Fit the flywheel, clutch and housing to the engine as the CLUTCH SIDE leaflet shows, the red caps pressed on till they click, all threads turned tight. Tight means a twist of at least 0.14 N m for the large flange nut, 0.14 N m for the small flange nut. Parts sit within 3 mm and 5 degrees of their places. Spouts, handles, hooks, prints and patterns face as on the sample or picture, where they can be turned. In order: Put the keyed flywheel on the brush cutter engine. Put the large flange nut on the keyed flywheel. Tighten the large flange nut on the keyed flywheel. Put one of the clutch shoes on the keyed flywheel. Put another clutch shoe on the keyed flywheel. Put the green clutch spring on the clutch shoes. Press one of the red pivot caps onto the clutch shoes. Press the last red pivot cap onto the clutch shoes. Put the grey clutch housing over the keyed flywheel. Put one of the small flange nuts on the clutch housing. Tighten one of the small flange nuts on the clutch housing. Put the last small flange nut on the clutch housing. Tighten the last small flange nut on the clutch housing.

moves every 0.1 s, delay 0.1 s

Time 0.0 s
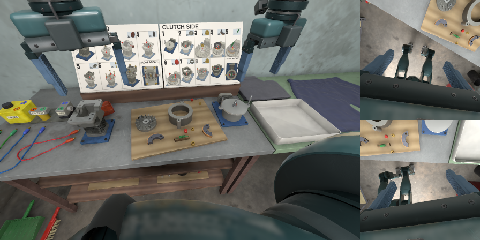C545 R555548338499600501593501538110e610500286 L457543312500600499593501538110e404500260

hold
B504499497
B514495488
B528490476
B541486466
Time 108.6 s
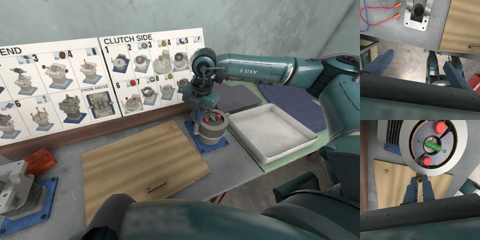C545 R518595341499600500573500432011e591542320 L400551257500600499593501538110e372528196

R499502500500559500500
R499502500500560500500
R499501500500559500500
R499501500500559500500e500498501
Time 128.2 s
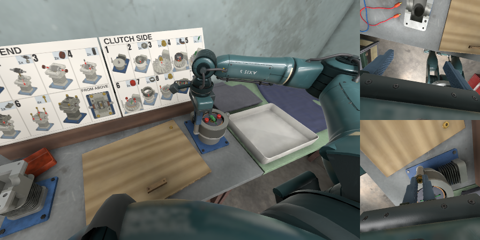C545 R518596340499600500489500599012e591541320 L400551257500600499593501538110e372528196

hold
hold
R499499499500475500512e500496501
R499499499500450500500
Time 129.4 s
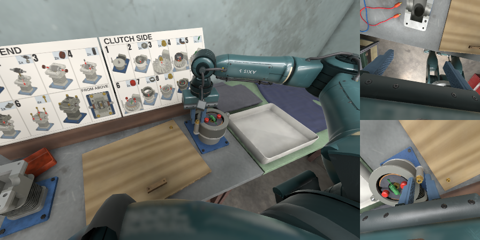C545 R518596340500600500403500476024e590541320 L400551257500600499593501538110e372528196

R500500500500441501500
R500500500500441500500
R500500500500441500500e501498500
R500500500500441500500
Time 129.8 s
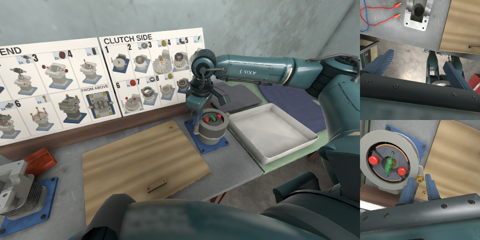C545 R518596340500600500458500409024e590542320 L400551257500600499593501538110e372528196

R500500500500441500500
R500500500500441500500
R500500500500442500500e501498500
R500500500500442500500
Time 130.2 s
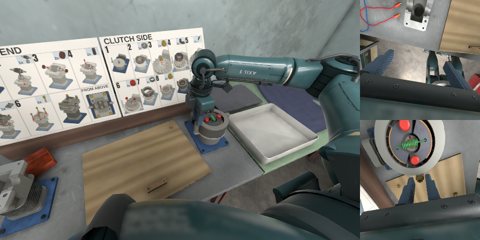C545 R518596340499600500544500410024e590542320 L400551257500600499593501538110e372528196

R500499500500441500500
R500500500500441500500
R500500500500441500500
R500500500500441500500e501498500
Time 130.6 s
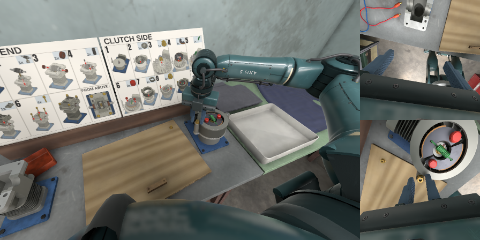C545 R518596340499600500598501479024e591541320 L400551257500600499593501538110e372528196

R500500500500442500500
R500500500500446500476
R501500500500466500500
hold
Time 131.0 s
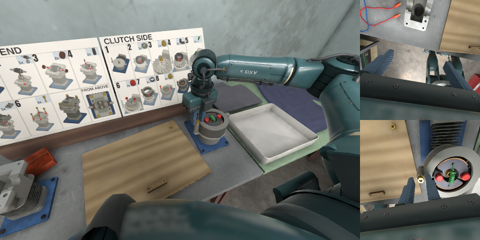C545 R518596340499600500582501557024e591541320 L400551257500600499593501538110e372528196

R500500500500498499500
hold
hold
hold
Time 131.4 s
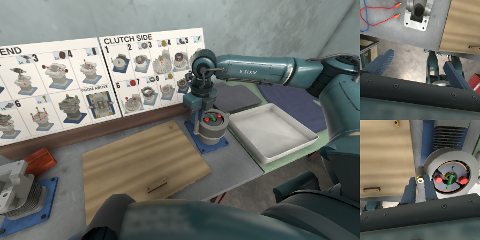C545 R518596340500600500579500561014e591541320 L400551257500600499593501538110e372528196

hold
hold
hold
R499500500500525501500
R499500500500550501500
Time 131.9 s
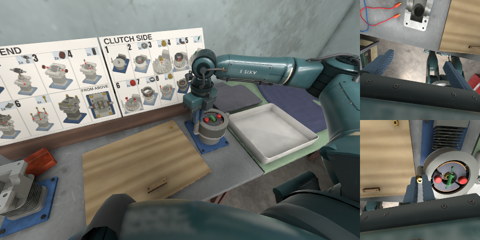C545 R518596340500600500583500556011e591541320 L400551257500600499593501538110e372528196

R499500500500558501500e501497500
R499500500500559500500
R499500500500559500500
R499500500501559500500
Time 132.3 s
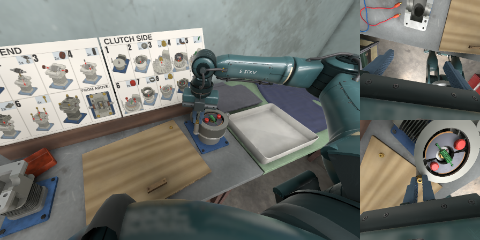C545 R518596340500600500596500472011e590541320 L400551257500600499593501538110e372528196

R499500500501559500500
R499500500500556501500e501498500
R499500500500539501500
R500500500500522500500
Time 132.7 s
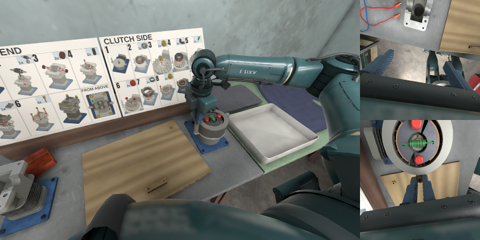C545 R518596340499600500546500411012e590541320 L400551257500600499593501538110e372528196

hold
R500500500500504500500
hold
hold
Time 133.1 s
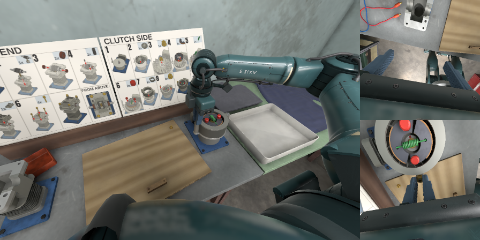C545 R518596340499600500535500406013e590541320 L400551257500600499593501538110e372528196

R500500500500502500512
hold
R501500500500501500500
hold
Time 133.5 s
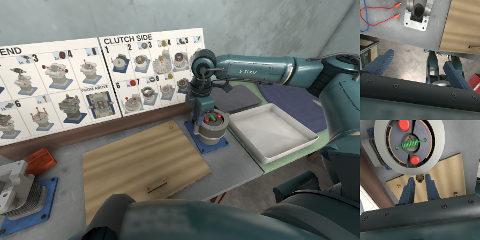C545 R518596340499600500534500406025e591541320 L400551257500600499593501538110e372528196

R500498500
R500494500
R495489504500491500500
R487485509500476500500
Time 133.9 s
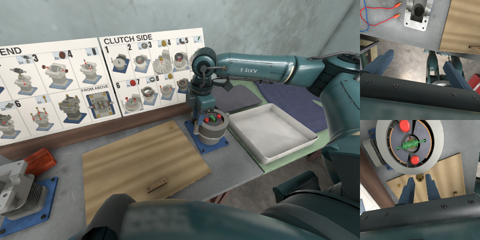C545 R518594341499600500535500406025e591541320 L400551257500600499593501538110e372528196

R480489514500461500500
R475499518500451500500
R472509520500447500500
R471516521500445500500
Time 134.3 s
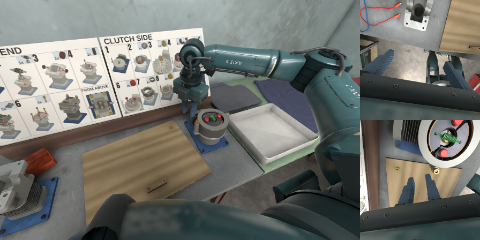C545 R509591347499600499583500445025e582540324 L400551257500600499593501538110e372528196

R472523521500444500500e469506509
R472530520501444501500
R474538518501450501500
R479548515501459500500
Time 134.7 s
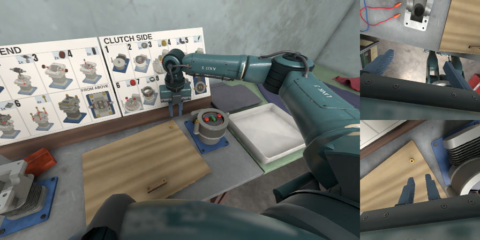C545 R496602356499600499597501525025e568543328 L400550257500600499593501538110e372528196

R486544510501472500500
R494529504500487500500
R499514501
hold
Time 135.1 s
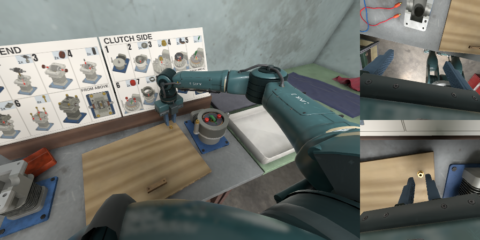C545 R491618360500600499583501556025e558551329 L400550257500600499593501538110e372528196

hold
hold
R501504500
R501509500500501501500
R501512499
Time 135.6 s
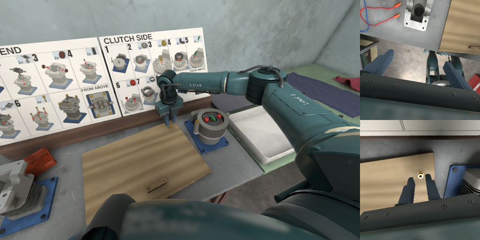C545 R491619360499600499583501555025e558552329 L400550257500600499593501538110e372528196

R501511500500501500500
R500508500
R500505500
R500503500
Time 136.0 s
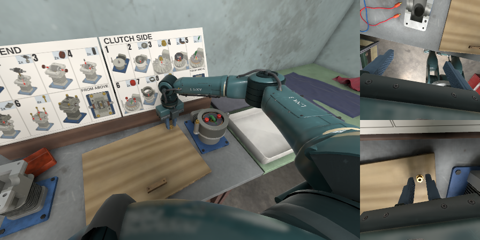C545 R491624360499600499584501554025e558554328 L400550257500600499593501538110e372528196

hold
hold
R500500500500500500475
hold
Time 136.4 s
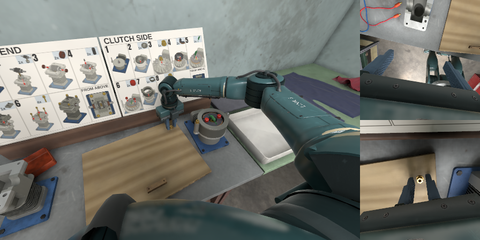C545 R491625360499600499584501554025e558554328 L400550257500600499593501538110e372528196

hold
hold
hold
hold
R500495500
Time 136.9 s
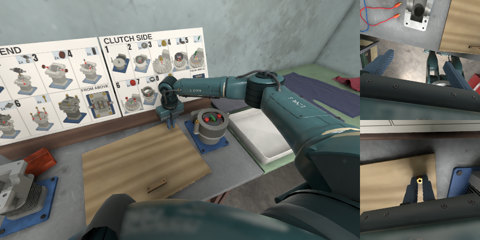C545 R491625360499600499584501554012e558554328 L400550257500600499593501538110e372528196

R501488500
R504473500
R510459499
R521452498500499500500
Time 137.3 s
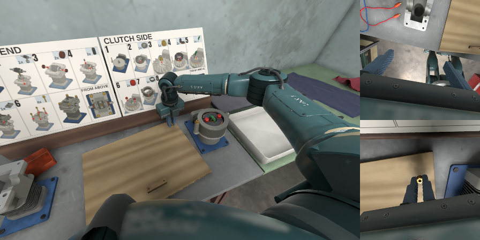C545 R492618359499600500584501554011e560551329 L400550257500600499593501538110e372528196

R531453496500498500500
R541459495500498500500
R548467494500498499500
R553475494499497499500
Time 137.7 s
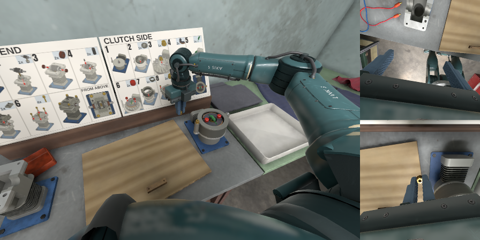C545 R505598358498600500583501556011e574542327 L400550257500600499593501538110e372528196

R556481494499497499500
R558488493499497500500
R558494493500497500500
R554501494500497500500
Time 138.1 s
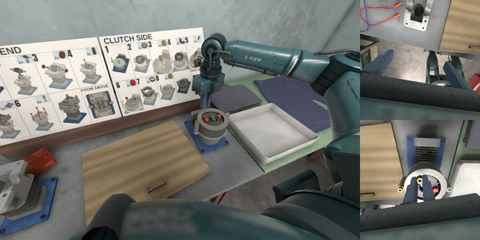C545 R530589355499600500580501560011e595539317 L400550257500600499593500538110e372528196

R547506494e530500473
R531507496499498499500e519499482
R514507499
R504505500
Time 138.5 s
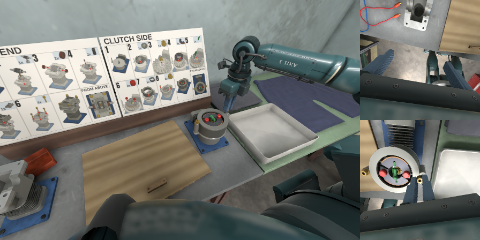C545 R550591353499600500578501563011e609540306 L400551257500600499593501538110e371528196

hold
hold
R500503500
R500505501
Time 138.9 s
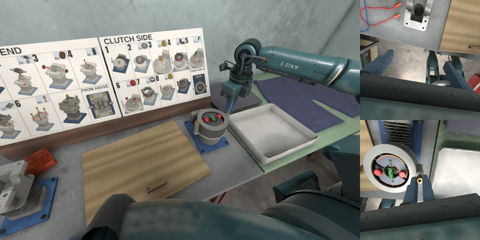C545 R551592353499600500578501563011e609540306 L400551257500600499593501538110e372528196

R500505501
R500505500
R500504499
R500503500
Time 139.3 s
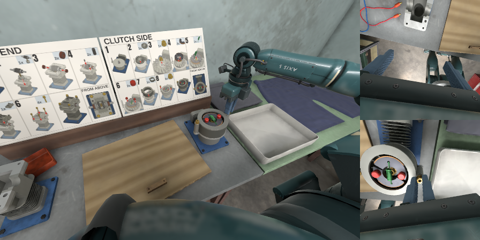C545 R551595353499600500578501563011e609541306 L400551257500600499593501538110e372528196

hold
R500501500
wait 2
R500501500501525500500
R500502500501550500500
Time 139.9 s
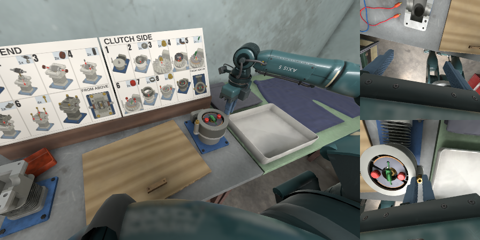C545 R551595353499600500581501559011e609541306 L400551257500600499593501538110e372528196

R500502500500558500500
R500502500500559500500
R500502500500559500500e501498501
R500502500500559500500
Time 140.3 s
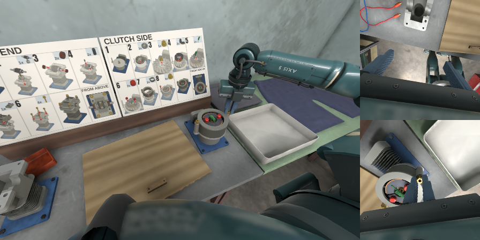C545 R551595353500600501597501476011e609542306 L400551257500600499593501538110e372528196

R500502500500559500500
R500502500500559500500
R501502500500559500500
R501502500500559500500e501499500
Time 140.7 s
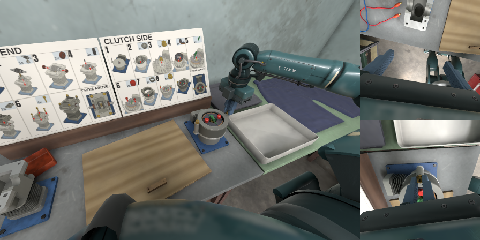C545 R551595353500600500541500409011e609541306 L400551257500600499593501538110e372528196

R501502500500559500500
R501501500500560500500
R501501500500559500500
R501501500500559500500
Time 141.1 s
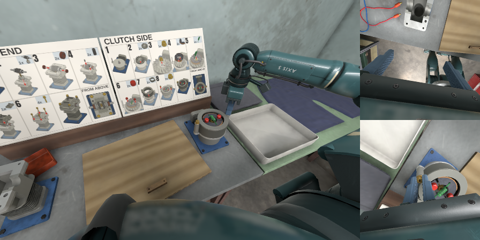C545 R551595353500600500454500411011e609541306 L400551257500600499593501538110e372528196

R501501500500559500500e501498500
R501500499500559500500
R501500499500559500500
R501500499500558500500
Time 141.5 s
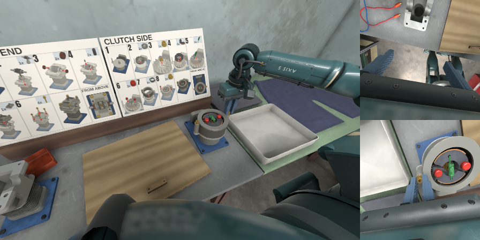C545 R551595353499600500402499480011e609541306 L400551257500600499593501538110e372528196

R501499499500559500500
R500499499500559500500e500497500 Le500501500
R500499499500559500500
R500498499500558500500
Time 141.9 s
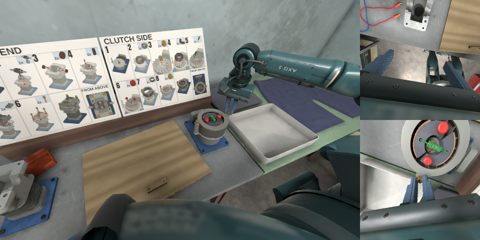C545 R551595353499600500423500564011e609541306 L400551257500600499593501538110e372528196

R500498499500559500500
R500498499500559500500
R500497499500558500500
R500497499500553500500e500497501
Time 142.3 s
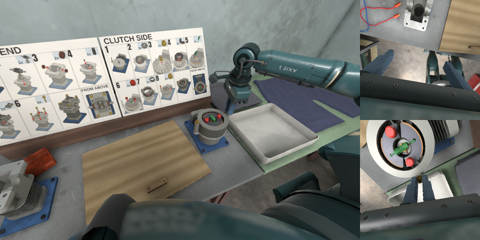C545 R551595353499600500503500600011e609541305 L400551257500600499593501538110e372528196

R500497500500533500500
R500497500500512500500
hold
hold
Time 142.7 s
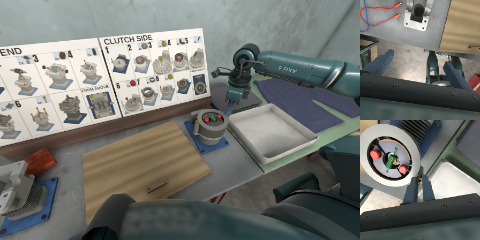C545 R551596353499600500542501591011e609541305 L400551257500600499593501538110e372528196

R500498500500475500513
R500499500500450500500
R500499499500441500500
R500501499500441500500
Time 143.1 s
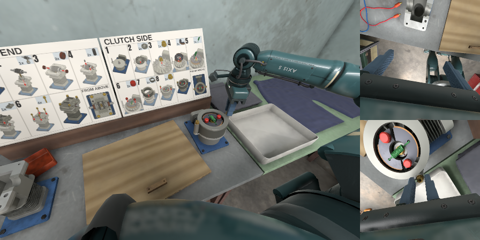C545 R551595353499600500495500600024e609541306 L400551257500600499593501538110e372528196

R500501500500441500500e501498500
R500500500500442500500
R500500500500441500500
R500501500500441500500
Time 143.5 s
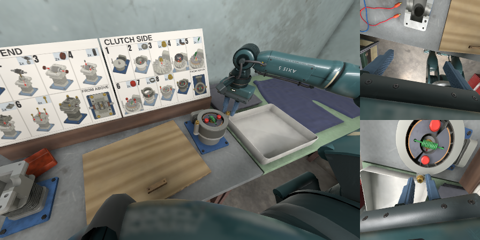C545 R551596353499600500419500558024e609541306 L400551257500600499593501538110e372528196

R500500500500442500500
R500500500500441500500
R500500500500441500500e500498501
R500500500500442500500
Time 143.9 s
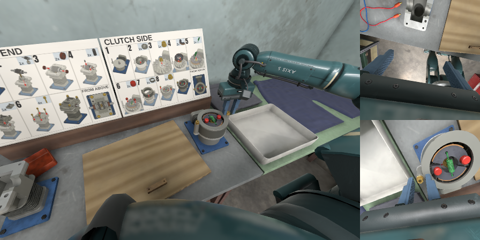C545 R551596353500600500404500472024e609542306 L400551257500600499593501538110e372528196

R500500500500442500500
R500500500500441500500
R500500500500441500500
R500500500500441500500
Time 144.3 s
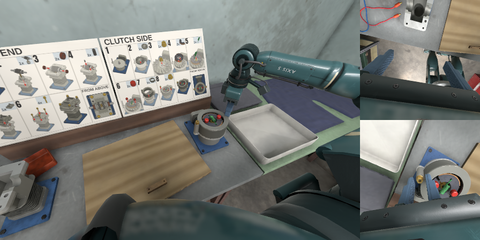C545 R551596353500600500461500408024e609542306 L400551257500600499593501538110e372528196

R500500500500441500500e500497500 Le500501500
R500500500500442500500
R500499500500442500500
R500500500499441500500
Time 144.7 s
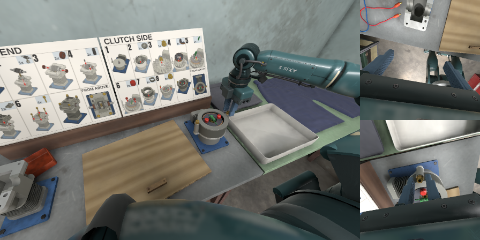C545 R551595353500600501548501412024e609541306 L400551257500600499593501538110e372528196

R500500500500441500500
R500500500500443500500
R500500500500449500500
R500500500500459500475e500497501
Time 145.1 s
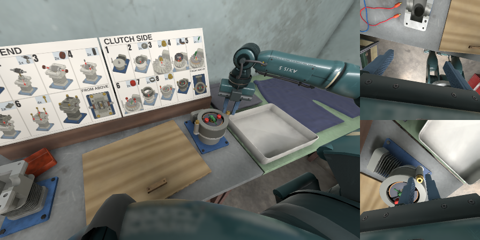C545 R551595353499600500598501480024e610542305 L400551257500600499593501538110e372528196

R500500500500477500500
R500500500500493500500
hold
hold
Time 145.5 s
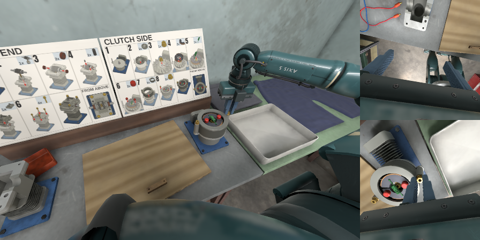C545 R551595353499600501600501509012e610541305 L400551257500600499593501538110e372528196

hold
R500501500500525500500
R500501500500550500500
R500501500500558500500
R500501500500558500500
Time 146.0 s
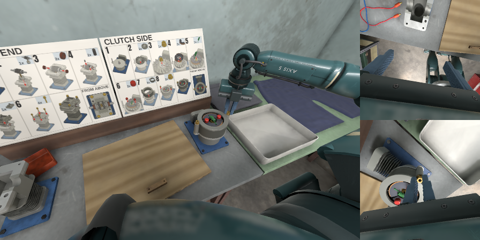C545 R551595353499600501593501462012e610542306 L400551257500600499593501538110e372528196

R501501500500559500500
R501501500500559500500e500498501
R501501500500559500500
R501501500500559500500
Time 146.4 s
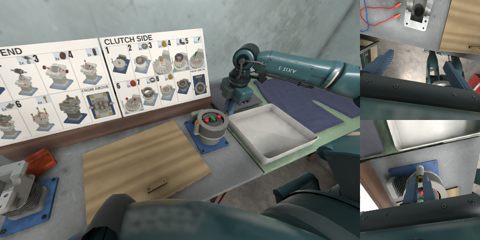C545 R551595353500600500528501404012e609542306 L400551257500600499593501538110e372528196

R501501500500558500500
R501501499500558500500
R501501499500559500500e500498501
R501501499499559500500
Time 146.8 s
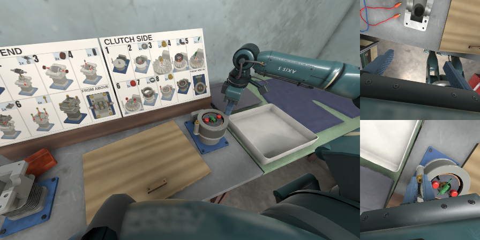C545 R551595353499600500443500418012e609542306 L400551257500600499593501538110e372528196

R501501499499559500500
R501501499500559500500
R500501499500559500500
R500501499499559500500e500498501
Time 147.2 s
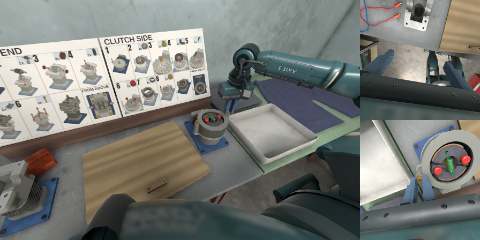C545 R551595353499600500400499494012e609542306 L400551257500600499593501538110e372528196

R500501499499558500500
R500501499500558500500
R500501499500559500500
R500501499500559500500
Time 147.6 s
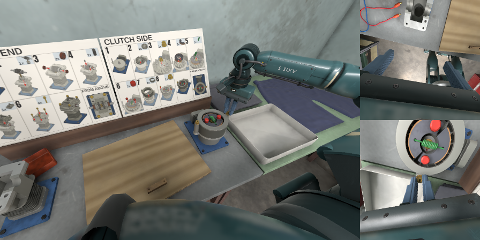C545 R551596353499600500433500574012e609542306 L400551257500600499593501538110e372528196

R500501499500559500500e500498500 Le500501500
R500501499500557500500
R500501499500550500500
R500501499500540500500
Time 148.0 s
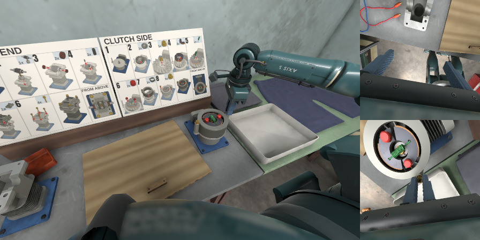C545 R551595353499600500513500599012e610541306 L400551257500600499593501538110e372528196

R500501500500523500500
hold
hold
R500501500500475500513
